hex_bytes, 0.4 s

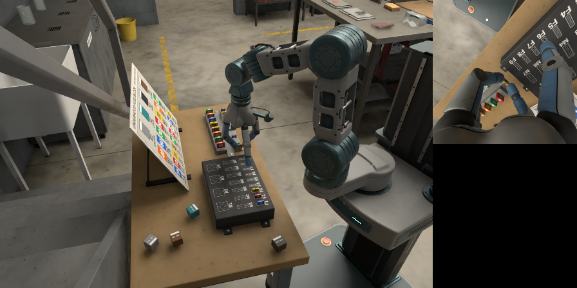R 49 659 837, -1 100 1, -98 -1 -20, 14, tips 0 -15 157, 98 0 156, 0 18 157, -98 0 156. Base. Camera 745, -3 62 79, 100 5 0

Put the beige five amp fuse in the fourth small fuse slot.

CB58227FD800800800FF0800800800800800800800800800800800800800800800
